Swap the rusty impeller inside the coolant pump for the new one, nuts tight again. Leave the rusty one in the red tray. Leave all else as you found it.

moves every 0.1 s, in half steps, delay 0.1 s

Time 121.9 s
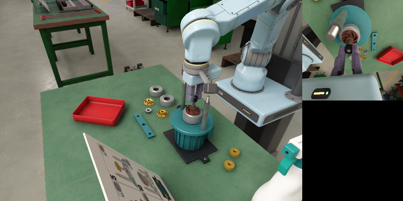C535 R531586377500600500410500457016e598523422

R517466539500482500500
R533484564500468500500
R543502583502454501500
R545526588500446500500
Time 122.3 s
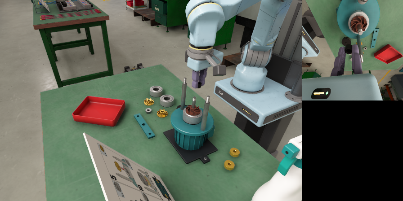C535 R536581388500600499419499442016e602516430

R542550580501440498500
R532574566503440499500
R524590548500444500500
R519600535500448500500
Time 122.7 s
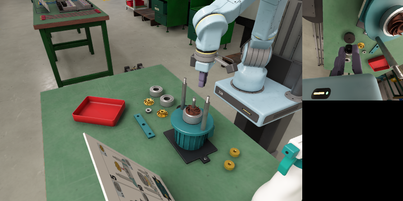C535 R544593404500600500452500412016e606508443

R514602525500452500500
R509606516500458500500
R506606513500466500500
R505596510500480500500e465534458
